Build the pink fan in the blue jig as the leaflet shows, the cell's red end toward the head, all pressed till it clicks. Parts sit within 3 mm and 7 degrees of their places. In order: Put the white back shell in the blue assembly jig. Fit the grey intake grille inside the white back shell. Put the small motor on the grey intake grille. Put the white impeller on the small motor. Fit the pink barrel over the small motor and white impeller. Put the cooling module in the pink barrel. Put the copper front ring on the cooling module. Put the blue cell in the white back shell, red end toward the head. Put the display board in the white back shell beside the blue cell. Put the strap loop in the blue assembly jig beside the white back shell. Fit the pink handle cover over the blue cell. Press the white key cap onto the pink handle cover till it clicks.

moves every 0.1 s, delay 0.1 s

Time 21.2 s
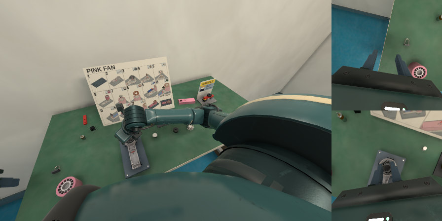C545 R458615323464589527560500580022e546590329 L379604271477595523591512541050e375552186

hold
R500500500500500501500
hold
hold
hold
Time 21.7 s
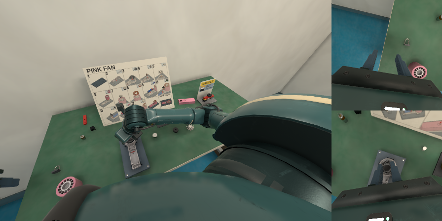C545 R458615323463589527560500580022e546590329 L379604271477595523591512541050e375552186

R499501500
R499502499
R499503498
R500504499
R500505500
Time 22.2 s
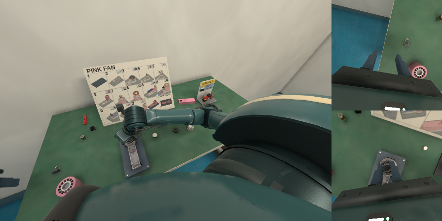C545 R458616322463589527560500580022e546590328 L379604271477595523591512541050e375552186

R500505500
R500505500
R501507499
R499500500
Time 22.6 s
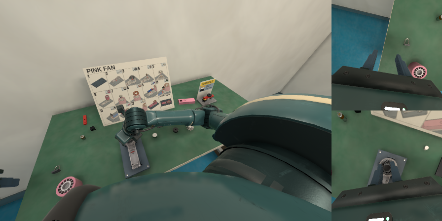C545 R457617323462588527560501580022e547591328 L379604271477595523590512541050e375553186

R499499500
hold
hold
hold
hold
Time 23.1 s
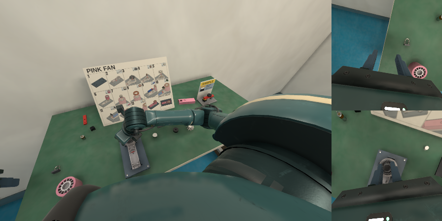C545 R457617322463589527560500580022e546591328 L379604271477595523591512541050e375552186

hold
R500499500
R501498500
hold
R502501499
R502504499
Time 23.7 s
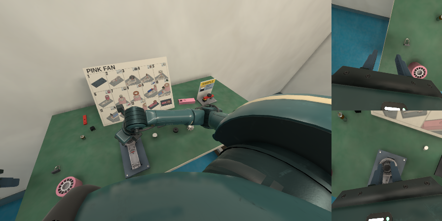C545 R458617322463589527560500580022e547590328 L379604271477595523591512541050e375552186

R501505500499500498500
R499504501497500496500
R498503501496500494500
R499503500495500493500
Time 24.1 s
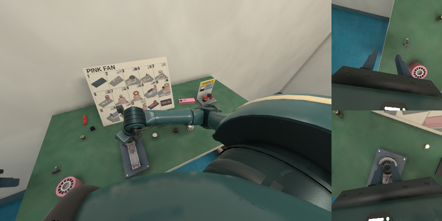C545 R458618322467591524560500580022e545590328 L379604271477595523591512541050e375552186

R500502500496500494500
R500501500
hold
R500501500
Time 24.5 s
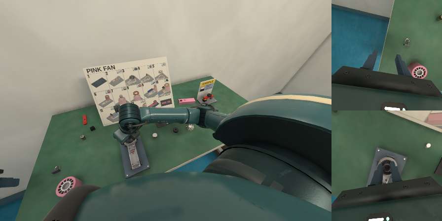C545 R458619322472594521560500580022e542590329 L379604271477595523591512541050e375552186

hold
hold
hold
R500499500500500500510
hold
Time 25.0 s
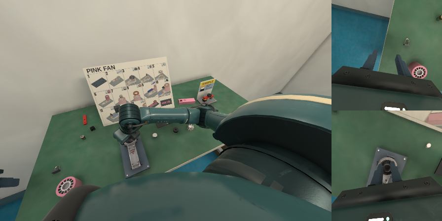C545 R458619323472594521560500580022e542590329 L379604271477595523591512541050e375552186

R500498500
R500498500
R500495500
R500493500
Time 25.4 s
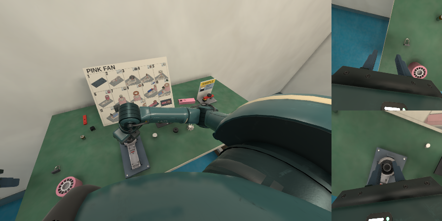C545 R458618323472594521560500580032e542590329 L379604271477595523591512541050e375552186

R500494500
hold
hold
hold
R500501500500500500481
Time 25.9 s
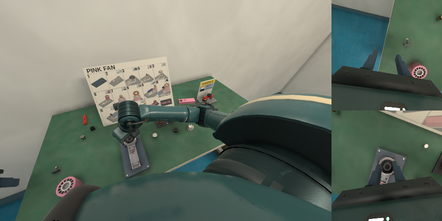C545 R458616323472594521560500580032e542589329 L379604271477595523591512541050e375552186

hold
hold
R500500500
hold
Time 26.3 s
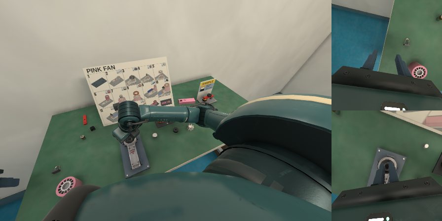C545 R458617323472594521560500580013e542589329 L379604271477595523591512541050e375552186

hold
R499500500
R497501501
R497502501
R499504501
R500505500
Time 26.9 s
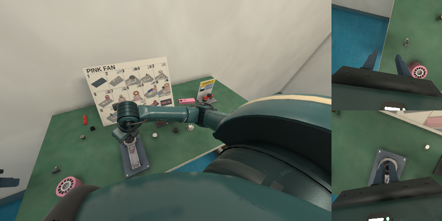C545 R457618323472594521560500580013e541589329 L379604271477595523591512541050e375552186

R500506500
R500506500
R501507500
R501510500
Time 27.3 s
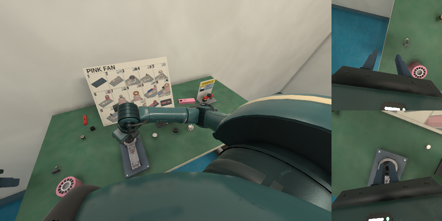C545 R457619323472594521560500580013e541590329 L379604271477595523590512541050e375553186

R501512500
R500501501500500500500
R500500500
hold
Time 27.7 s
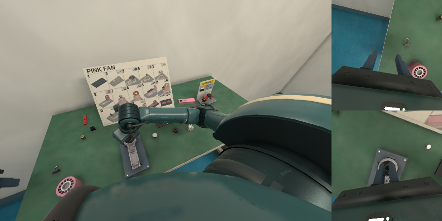C545 R457619323471593521560500580013e542590329 L379604271477595523591512541050e375552186

hold
R500500500
hold
R500500500499500499540 L500500500500500500484
R506492501499500499540 L504502509
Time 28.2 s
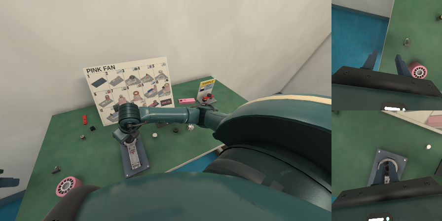C545 R457619323471593521560500580013e542590329 L379604271477595523591512541050e375552186

R513481503499499500540 L509504523501500499500
R526478507500498499535 L514506535503500498500
R540483510500498498500 L517507542504501498500
R549489512500498496500 L519508546504501498500
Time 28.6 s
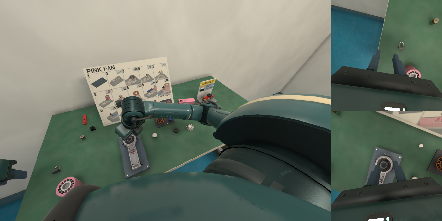C545 R465612325472594520558500581046e551586332 L384606282479594525591509541034e374557198

R552493514500498495500 L519508547503501498500
R552495515502499494500 L519508547503501498500
R552495515503499493500 L519508547503500498500
R552495515503499493500 L518508546503500498500
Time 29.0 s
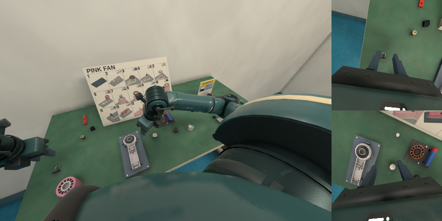C545 R487609330479595521556494583058e571577331 L392609302482594529592505540034e377563217

R552495516502499493500 L517507544503500499500
R552495516501498496500 L515507539503501499500e512504533
R551495516500497498500 L513508533503501499500e511502527
R549496513498496501500 L507509523
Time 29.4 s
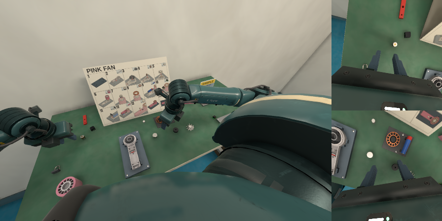C545 R509607336485596523553488584058e594560324 L399613319485593533592501540034e382565232

R545496509497495504500 L503509514
R543495506496495506500 L501508507
R543494504496495507500 L500504503
R540494503497496506500e512438458
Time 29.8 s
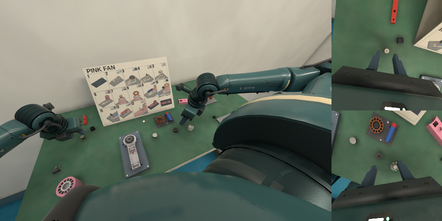C545 R527605339478596517548496588058e609526308 L401616325485593534592500540034e384566235

R533495503499497504500e505462468
R522497501499498502500
R511499500
hold
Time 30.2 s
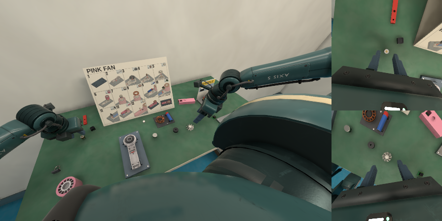C545 R539603340472595514545500589058e610515298 L400616325485593534592500539034e384566235

hold
L499509504501500499500
L497518507
L497521508
